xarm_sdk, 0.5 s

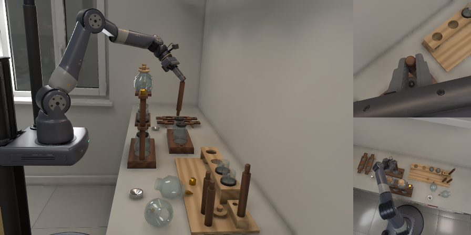R 619 209 1212, 64 -30 -71, -40 -91 2, 15. Base. Camera 447 -1131 1399, 11 95 -28, 99 -10 5
arm.set_servo_cartesian([619.2, 209.3, 1212.3, 178.7, -44.8, -23.0])
arm.set_gripper_position(114)
base.move(0.0, 0.0, 0.0)

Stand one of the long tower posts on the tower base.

arm.set_servo_cartesian([607.0, 331.5, 1181.7, 179.3, -43.1, -16.2])
arm.set_gripper_position(72)
base.move(-0.1, -0.2, 0.0)
